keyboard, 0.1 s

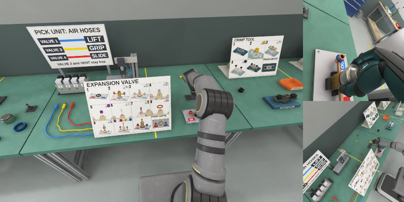R 292 585 499, 1 100 0, 81 0 -58, 40, tips 13 12 104, 18 64 105, 2 65 106. Base. Camera 655, 0 72 69, 100 0 0

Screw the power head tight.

> z4 thumb 0 2 1
